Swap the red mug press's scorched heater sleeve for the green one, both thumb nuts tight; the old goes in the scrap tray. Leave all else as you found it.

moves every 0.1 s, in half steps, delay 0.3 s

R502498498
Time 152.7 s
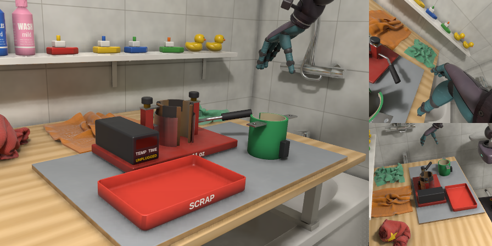C515 R568525504500600500441500581096t515488623i521606624m504606625r487607622l472604602e631426422

hold
Ri501500500r500489501l500498501
Ri502500500m501500500r500458494l502476507
Rm502500500r502436467l506446496
Rm502500500r503448447l507438468
Ri501500500r502475456l504462454
Rl502488462
Rl500500484
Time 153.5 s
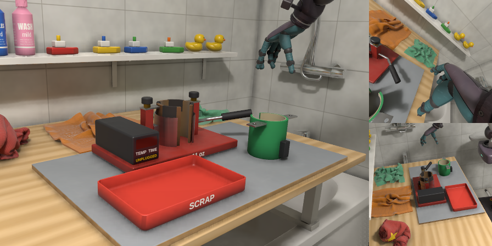C515 R568525504500600500441500581096t515488623i523605624m505606625r488564614l474578609e631426422

Rt500501500i500499500m500499500r500501495l501500494
R494500496500506500500t500512501i500485501m500488500
R480502492500516500500i500485501
R462502485500530500500t500514501i500487500m500488500
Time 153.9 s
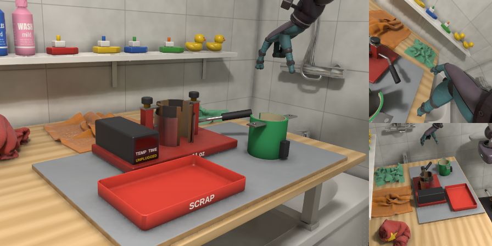C515 R568525503500600500441500581096t515488623i524605624m506606625r490539571l479539562e631426422

R447502479500542500500t500512500i500489500m500488500
R437502477500550500500t500513500i500488500m500488500
R431502476502556500500t500513500i500488500m500488500
R413504472502570500500t500510500i500495500m500489500
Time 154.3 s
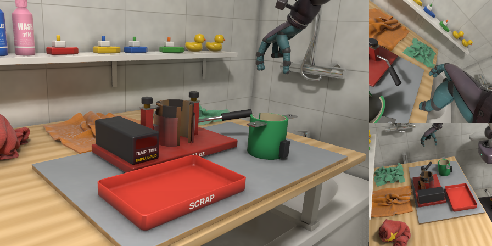C515 R565525503500600500448501585077t515500624i524590625m506594625r490540567l479539559e628427422

R393504465502586500500t500503500i500496500m500495500
R375506459502598500500t500502500m500496500
R365506455502606500500t500504499i500497499m500497499
R365508453502606500500t500499500i500499500m500499500
